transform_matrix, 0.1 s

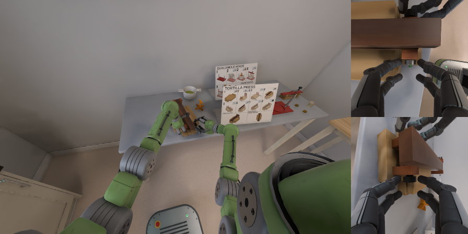R 599 -294 70, 74 41 -53, 55 7 83, 33, tips 19 -25 147, 18 25 146, -18 25 146, -18 -25 147. L 585 -162 68, 10 -30 -95, -99 -12 -7, 31, tips 19 23 146, 18 -23 146, -18 -23 146, -18 23 146. Base. Camera 111 -19 730, 66 -15 -74, -22 -98 0
right matrix: -0.374 0.554 0.744 0.599 0.910 0.065 0.409 -0.294 0.178 0.830 -0.529 0.070; gripper: 0.033; thumb: 0.019 -0.025 0.147; index: 0.018 0.025 0.146; middle: -0.018 0.025 0.146; ring: -0.018 -0.025 0.147
left matrix: 0.094 -0.990 0.105 0.585 -0.946 -0.121 -0.300 -0.162 0.309 -0.071 -0.948 0.068; gripper: 0.031; thumb: 0.019 0.023 0.146; index: 0.018 -0.023 0.146; middle: -0.018 -0.023 0.146; ring: -0.018 0.023 0.146
base: 0.000 0.000 0.000

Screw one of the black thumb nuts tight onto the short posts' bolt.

right matrix: -0.372 0.559 0.740 0.600 0.911 0.068 0.407 -0.294 0.178 0.826 -0.535 0.069; thumb: 0.019 -0.024 0.147; index: 0.018 0.025 0.147; ring: -0.018 -0.024 0.146
left index: 0.018 -0.024 0.146
